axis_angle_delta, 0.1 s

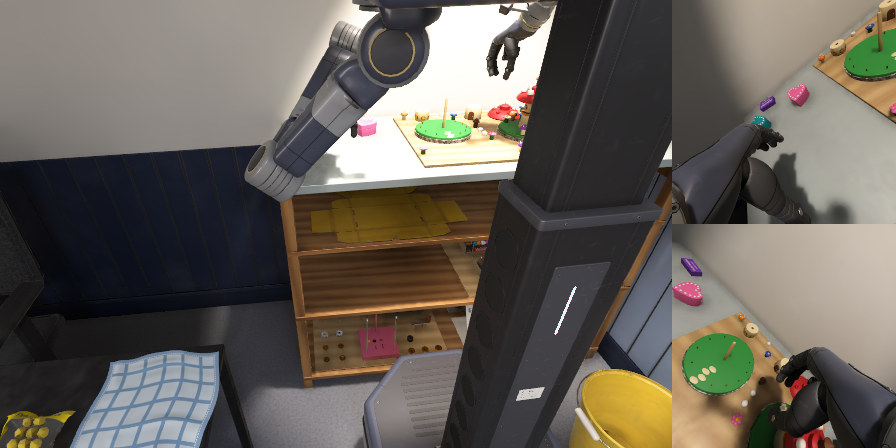R 519 -203 1053, 0 0 -100, 98 17 0, 36, tips 15 21 124, 24 71 126, 6 72 125, -10 40 66, -22 39 60. L 407 233 975, 0 0 -100, -100 0 0, 96, tips 15 12 123, 21 -106 124, 4 -106 125, -13 -107 122, -28 -104 102. Base. Camera -532 367 1303, 83 -8 -55, -11 -99 -3

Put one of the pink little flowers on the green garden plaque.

right position: -0.5 0.0 -2.7; gripper: 2.5; thumb: 0.1 1.2 -0.2; index: -0.1 -0.7 -0.2; middle: 0.0 -0.8 -0.2; ring: 0.0 0.0 -0.1; little: 0.1 0.0 -0.2
left position: 0.0 0.0 0.0; rotation: -0.10 -0.99 0.07 0.1
base: 0.0 0.0 0.0
